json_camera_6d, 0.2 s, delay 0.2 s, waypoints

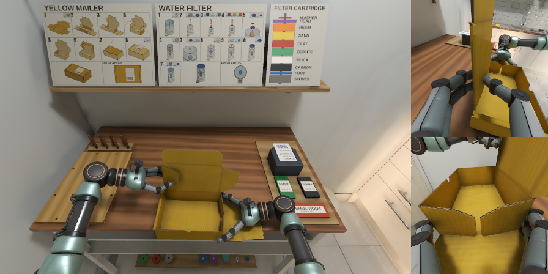R 49 293 682, -96 18 21, 4 -66 75, 126, tips 0 -84 139, 12 80 142, -12 79 144. L -132 159 666, 93 15 35, 19 60 -77, 9, tips 0 14 144, 12 -11 145, -12 -12 145. Base. Head 0 41. Camera 1563, 0 -75 -66
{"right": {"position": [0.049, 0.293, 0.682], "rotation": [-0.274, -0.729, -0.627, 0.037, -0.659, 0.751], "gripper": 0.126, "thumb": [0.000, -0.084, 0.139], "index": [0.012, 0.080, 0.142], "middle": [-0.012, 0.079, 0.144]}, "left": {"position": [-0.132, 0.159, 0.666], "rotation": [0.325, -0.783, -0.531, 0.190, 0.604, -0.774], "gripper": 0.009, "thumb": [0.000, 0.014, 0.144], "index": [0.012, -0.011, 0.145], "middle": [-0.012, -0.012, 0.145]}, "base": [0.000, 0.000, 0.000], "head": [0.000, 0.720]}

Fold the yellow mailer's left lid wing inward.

{"right": {"position": [0.048, 0.294, 0.681], "rotation": [-0.274, -0.728, -0.628, 0.023, -0.658, 0.753], "gripper": 0.126, "thumb": [0.000, -0.059, 0.149], "index": [0.012, 0.069, 0.146], "middle": [-0.012, 0.045, 0.153]}, "left": {"position": [-0.132, 0.164, 0.661], "rotation": [0.344, -0.717, -0.607, 0.156, 0.681, -0.716], "gripper": 0.000, "thumb": [0.000, 0.007, 0.141], "index": [0.012, -0.007, 0.144], "middle": [-0.012, -0.008, 0.144]}, "base": [0.000, 0.000, 0.000], "head": [0.000, 0.721]}
